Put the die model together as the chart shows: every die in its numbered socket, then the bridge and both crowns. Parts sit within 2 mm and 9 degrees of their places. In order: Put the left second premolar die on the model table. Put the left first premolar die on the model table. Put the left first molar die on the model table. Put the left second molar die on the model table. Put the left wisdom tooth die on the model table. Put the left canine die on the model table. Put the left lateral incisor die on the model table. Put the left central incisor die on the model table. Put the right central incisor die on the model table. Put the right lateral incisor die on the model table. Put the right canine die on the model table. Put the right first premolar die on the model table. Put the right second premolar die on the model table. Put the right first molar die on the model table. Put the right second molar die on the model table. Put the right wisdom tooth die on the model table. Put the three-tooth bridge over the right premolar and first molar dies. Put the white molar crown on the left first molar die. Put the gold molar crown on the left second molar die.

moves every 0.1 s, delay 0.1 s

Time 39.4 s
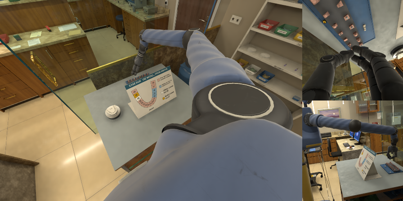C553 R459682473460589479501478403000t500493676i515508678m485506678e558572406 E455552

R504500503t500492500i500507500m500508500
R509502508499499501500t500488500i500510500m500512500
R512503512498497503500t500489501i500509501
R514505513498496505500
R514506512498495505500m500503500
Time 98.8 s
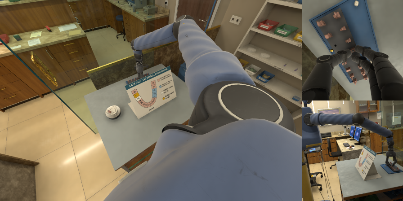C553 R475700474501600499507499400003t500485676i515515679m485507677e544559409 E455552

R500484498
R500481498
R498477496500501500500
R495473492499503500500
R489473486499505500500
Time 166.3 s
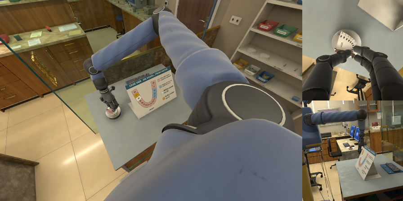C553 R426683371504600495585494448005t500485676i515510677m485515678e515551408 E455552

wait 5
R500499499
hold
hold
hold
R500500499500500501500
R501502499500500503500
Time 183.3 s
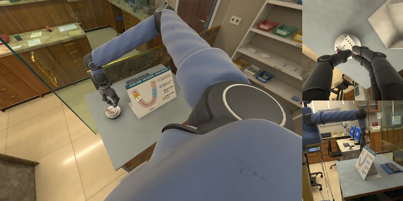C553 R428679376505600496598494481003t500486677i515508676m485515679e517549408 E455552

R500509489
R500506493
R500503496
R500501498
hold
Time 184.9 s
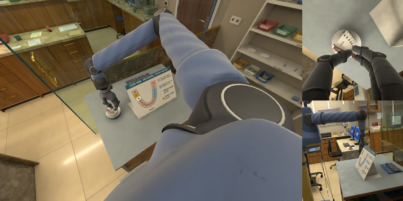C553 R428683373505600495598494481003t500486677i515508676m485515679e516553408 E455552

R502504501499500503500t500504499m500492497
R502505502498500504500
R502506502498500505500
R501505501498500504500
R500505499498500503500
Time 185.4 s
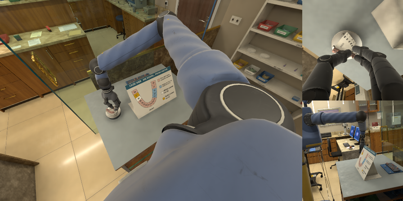C553 R428686374500600493598499481003t500486677i515508676m485515679e522555409 E455552

R500504499
R500503498
R500501498
hold
hold
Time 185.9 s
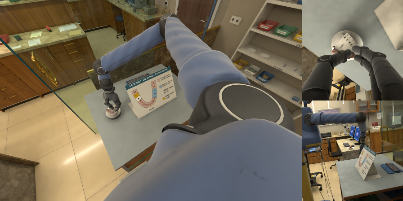C553 R428689374497600491598501481003t500486677i515508676m485515679e524557409 E455552

R500499499
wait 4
R500499498
R500500497500500499500
R500502497499501499500
R500502497
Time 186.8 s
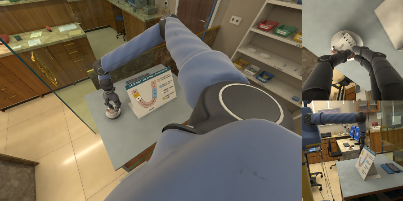C553 R428689374497600491598501481003t500486677i515508676m485515679e524557409 E455552

R500502498
R500501498
R500501498
hold
hold
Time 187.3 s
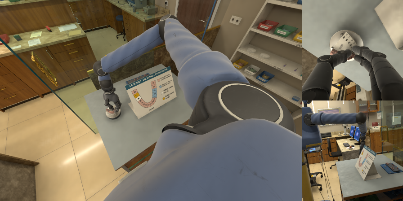C553 R428691374498599490598500480003t500486677i515508676m485515679e523559409 E455552

hold
hold
hold
R500499498501500499500e497498500
R500500498502500499500e492498499
R499500497503500498500
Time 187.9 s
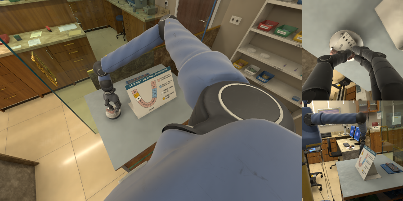C553 R428691373498600491598500480003t500486677i515508676m485515679e523558409 E455552

R499500497504500497500
R499502497504500497500
R499501498503500498500
R500500498502500498500
Rt500504498m500494498
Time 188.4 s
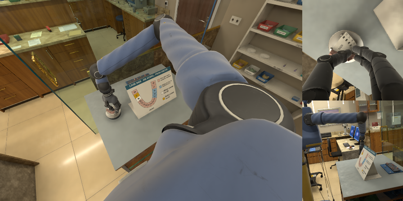C553 R428693373502600496598497480003t500486677i515508676m485515679e517558408 E455552

Rt500501499m500498499
Rt500499500i500501500m500501500
Rt500498500i500503500m500502500
Rt500496500i500504500m500503500
Rt500495500i500505500m500504500
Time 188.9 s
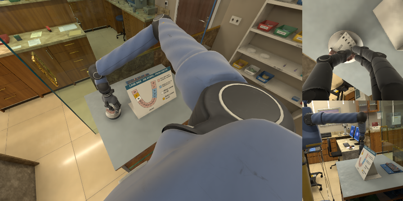C553 R428693373503600497598496480006t500484677i515509676m485517679e515558408 E455552

Rt500494500i500507501m500504499
Ri500507502m500501500
Rm500499500
Ri500503501m500499500
Ri500502500
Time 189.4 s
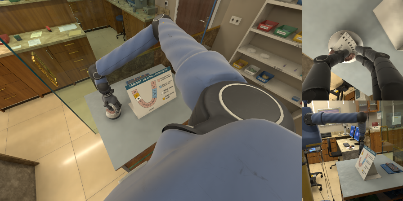C553 R428693373503600497598496480018t500478677i515518678m485519679e515558408 E455552

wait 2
R500495499t500500499
R500490499
R500482499t500501500
R500476500
R500473506
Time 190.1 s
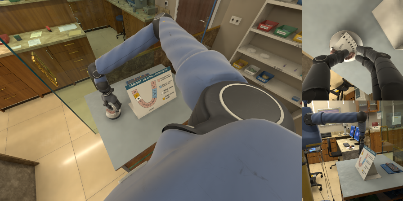C553 R428689373503600497598496480018t500478676i515519678m485519678e516556408 E455552

R499474513501501500500t500501500
R498479524501502500500
R498485534500503500500
R497490543500503500500e508491501
R497495547500504500500
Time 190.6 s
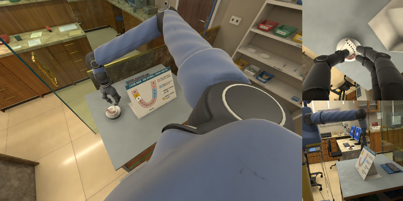C552 R427678384503600497597497477017t500479677i515519678m485519678e521549409 E455552

R497498547501504500500
R499501545501504500500
R502501543501503500500
R507502543501503500500
R512502542501504500500
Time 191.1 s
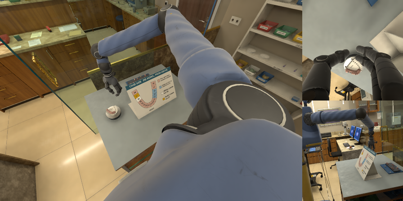C553 R426679408503600497596496471017t500479677i515519678m485519678e523549409 E455552

R516502542501504500500
R520502541501504501500
R524502542501504501500e515501502
R530503542502504500500
R532502541502504500500
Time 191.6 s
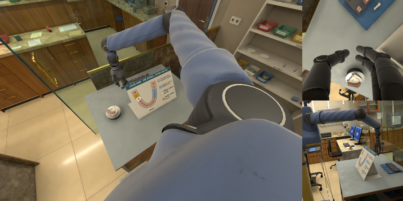C553 R437681433502600497593497464017t500479677i515519678m485519678e532549409 E455552

R536503540501504500500
R538503539501504500500
R540503537501504500500
R541502536501505500500e518503500
R542502535501505500500e517503499
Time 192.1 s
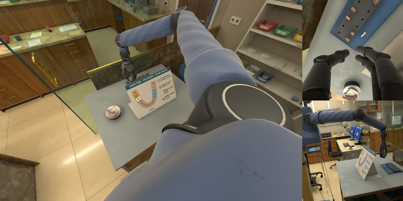C553 R454683452502600497591497458017t500479677i515519678m485519678e541551409 E455552

R540503533501504500500e514505499
R539503532501504500500e511505500
R536505529501504500500
R532504526501503500500
R530505524501503500500
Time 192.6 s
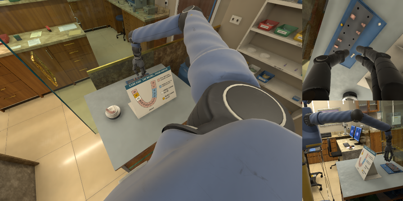C553 R475684470501600498587498451017t500479677i515519678m485519678e550550409 E455552

R526506521501503500500
R523507518
R519507514501501500500
R516507511501501500500
R511507508
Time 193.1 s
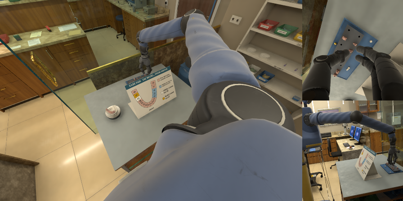C553 R488688481501600498585498447017t500479677i515519678m485519678e553553408 E455552

R508507505
R504505502
R502503499
R500501498
R500499498
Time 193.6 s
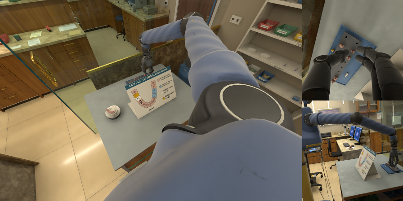C553 R492693484501600498585498447017t500479677i515519678m485519678e553556408 E455552

hold
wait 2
R500500498500501500500
R500503498
R500507498500501500500
R500509498
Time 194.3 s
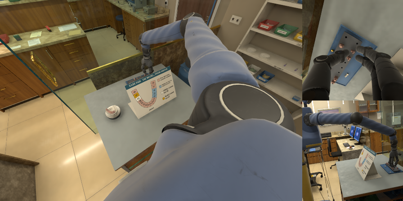C553 R492694484501600498584499446017t500479677i515519678m485519678e552557408 E455552

R500510498500501500500
R500508498
R500506498
R500504498
R500502498
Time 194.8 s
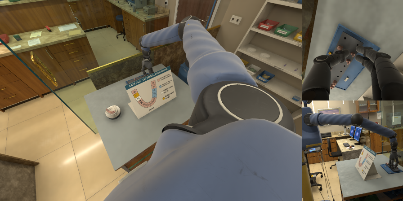C553 R492699484501600498584498445017t500479677i515519678m485519678e550560408 E455552

R501501498
hold
hold
Rt500504500i500496500m500495500
Rt500505500i500495500m500494500
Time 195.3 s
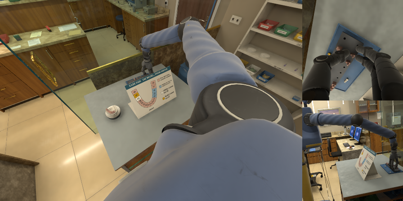C553 R492700484501600498584499445017t500480676i515519678m485519678e550561408 E455552

hold
Rt500505500i500495500m500494499
Rt500499500i500495500m500499499
Rt500499500i500495500
Ri500495500
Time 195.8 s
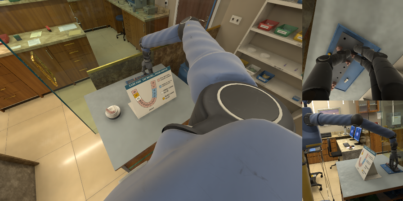C553 R492700484501600498584499445007t500483677i515511678m485515678e550561408 E455552

Rt500502500i500500499m500498500
Rt500505499i500499499m500495499
Rt500505498i500499499
Rt500505498m500494498
hold
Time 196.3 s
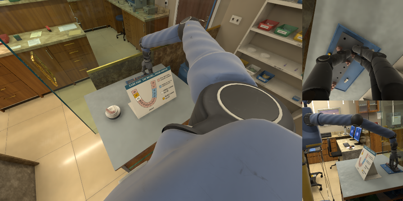C553 R492700484501600498584499445004t500485676i515509677m485515679e550561408 E455552

hold
R500497498i500499500
R500496498
R500493498
R500490498
R500485499
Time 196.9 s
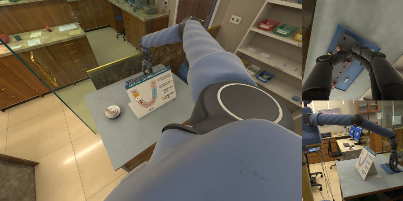C553 R492700484501600498584498445003t500485676i515507677m485515679e551560408 E455552

R499482498e494493501
R497478496
R493475493
R486476486500497499500
R479477480500495499500
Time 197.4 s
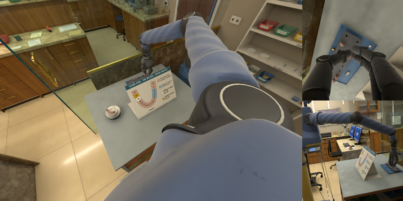C553 R490692483501600499584499445003t500485676i515507677m485515679e553555408 E455552

R470480472500493500500
R464484468500492500500
R459487464499491500500
R458490463499491500500
R456492462499491500500
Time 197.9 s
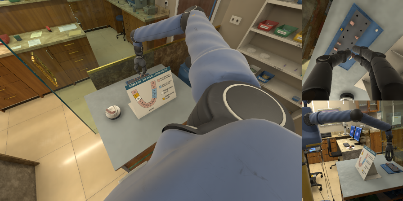C553 R474683470501600499590499456003t500485676i515507677m485515679e551550409 E455552

R457493463500491500500e474496502
R457494462500490500500e472495502
R458495461500490500500e472499501
R459496459499490500500e472502501
R462496458499491500500e473501500
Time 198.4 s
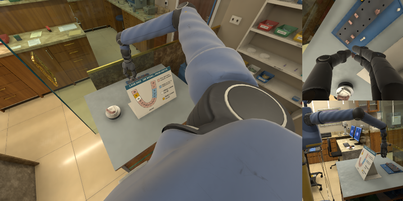C553 R452680451502600500596498473003t500485676i515507677m485515679e540547409 E455552

R465496457499491500500e475500500
R467496455500491500500e477500500
R471496454500491500500e478499499
R476496455500491500500
R480496456499492501500
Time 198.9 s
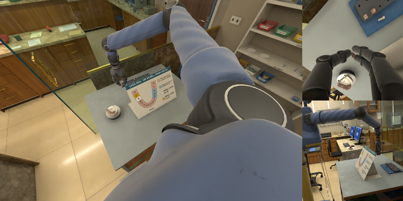C553 R433679426502600500600498491003t500485676i515507677m485515679e527545409 E455552

R484496456499493501500
R490496456499493500500
R494496455500492500500
R498497453500492500500
R501498454499493500500e494499499
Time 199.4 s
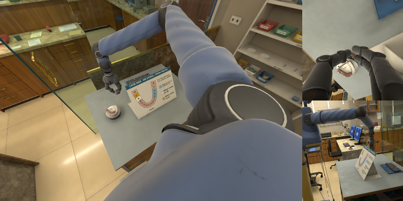C553 R426678406501600500600499503003t500485676i515507677m485515679e523545409 E455552

R503499456499493500500
R503500460500493500500
R502501464500494500500
R502503467499495499500
R501505472499497499500
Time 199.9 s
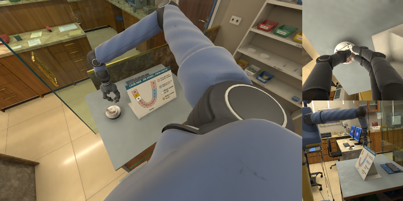C553 R427678385501600500599499516003t500485676i515507677m485515679e520545409 E455552

R501507477499498500500
R501509484
R502509489500499500500
R501507494
R500504496
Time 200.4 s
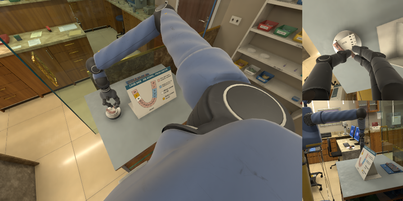C553 R428682375502600500598498520003t500485676i515507677m485515679e517548408 E455552

hold
hold
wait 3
R500500500t500503499m500493497
R500502500498500501500
R500504501497499501500
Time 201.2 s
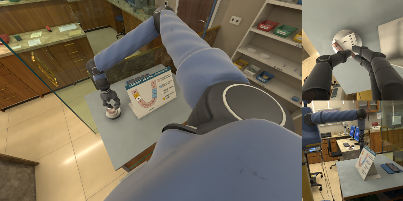C553 R428684375502600499598498520003t500485676i515507677m485514678e517549408 E455552

R500505501496499501500
R500506501495499501500
R500505500496500502500
R500504500497500501500
R500504499
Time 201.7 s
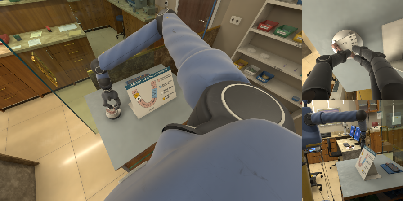C553 R428688376499600492598502521003t500485676i515507677m485514678e520552408 E455552

R500503498
R500502498
hold
hold
hold
hold
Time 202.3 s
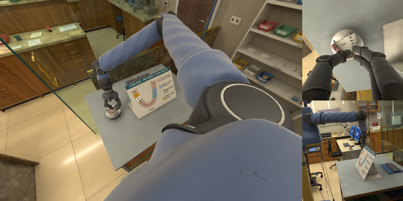C553 R428689376500600491598502521003t500485676i515507677m485514678e521554409 E455552

hold
R500499498
R500499497500500501500
R501500497
R501501497501500501500
R500502497
R500502497
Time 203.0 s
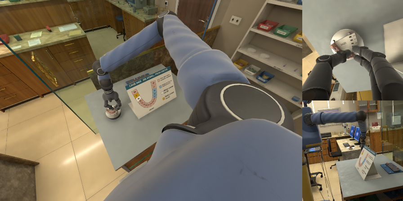C553 R428690375498600491598503521003t500485676i515507677m485514678e521554409 E455552

R500501498
R500500498
hold
hold
R500499499
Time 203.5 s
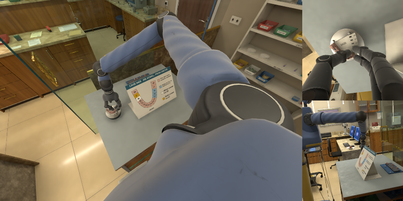C553 R428691375498600491598503521003t500485676i515507677m485514678e521555409 E455552

Re500499500
hold
hold
hold
R500499498501501500500
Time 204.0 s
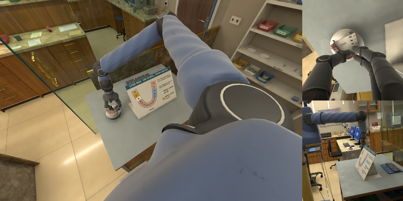C553 R428691375498600491598503521003t500485676i515507677m485514678e521555409 E455552

R500500498502501500500
R500500497503500499500
R500501497505500499500
R499501497505500499500
R500501497504500499500
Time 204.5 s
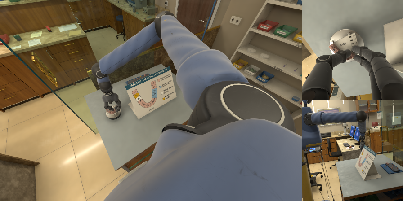C553 R428692374499600497598501521003t500485676i515507677m485514678e519555408 E455552

hold
R500499498502500499500t500503499m500496499
R500499498t500501500m500499500
Rt500499500i500501500m500501500
R500499499500500500500t500498500i500503500m500502500
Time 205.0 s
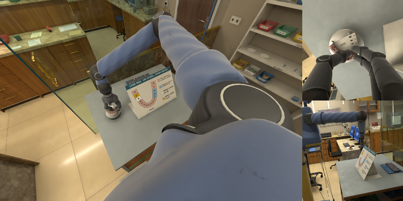C553 R428693374501600500598499521005t500484677i515507677m485515679e515555408 E455552

Rt500496499i500504500m500503499
Rt500496499i500505500m500504499
Rt500497500i500507500m500503500
Ri500507501
Ri500506501
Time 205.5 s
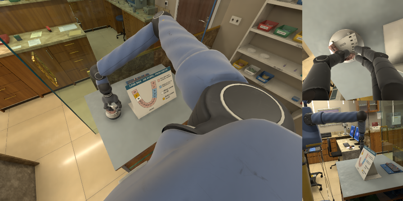C553 R428693374501600500598499521014t500480676i515514677m485519678e516555408 E455552

hold
hold
R501494498
R501489498
R500481499
R499475500
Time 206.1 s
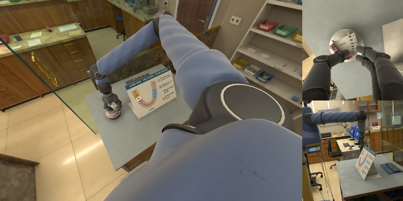C553 R428691374501600500598499521017t500479676i515518678m485519678e516554408 E455552

R498472506500501500500
R498474515500503500500e508483501
R497480527500505500500
R495485537500506499500
R494491544500508499500
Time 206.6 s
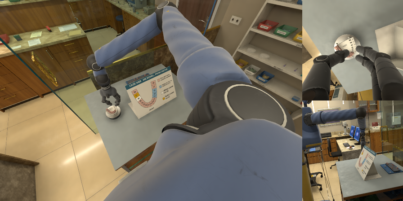C552 R427678381500600500599500517017t500479676i515518678m485519678e520545409 E455552

R494496547500509500500
R496500546500508500500
R498501544501508500500
R502501542501508500500
R506502541501508500500e504501501
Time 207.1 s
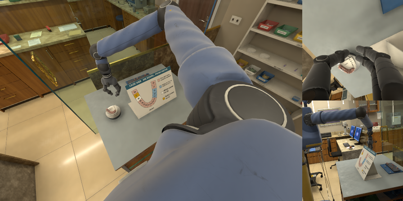C553 R425677407501600499600499501017t500479676i515518678m485519678e523546409 E455552

R512503541501508500500
R516502542501508500500
R522503543501508500500
R526503543501509500500
R532503544501510500500
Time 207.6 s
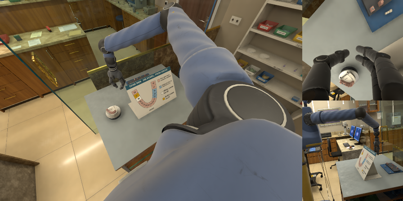C553 R432680428501600499599499488017t500479676i515518678m485519678e527547409 E455552

R535503542501510500500
R539503540501510500500e521504501
R540503538500510500500e519504501
R542502538500510500500e519504500
R542503535501510500500
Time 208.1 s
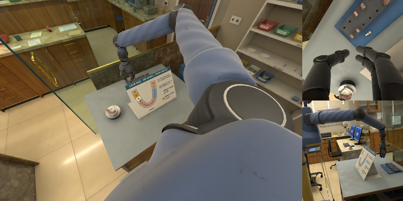C553 R452682452501600498595499468017t500479676i515518678m485519678e541549409 E455552

R541504533501510499500
R538505531501509499500
R534505528501508500500
R531506525500507500500
R527506522500506500500
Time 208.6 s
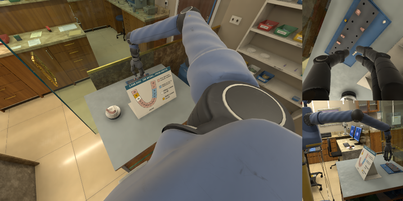C553 R471686468501600498589498454017t500479676i515518678m485519678e548551409 E455552

R523506519501505500500
R519507515501504500500
R517507513501503499500
R512508509
R508507505
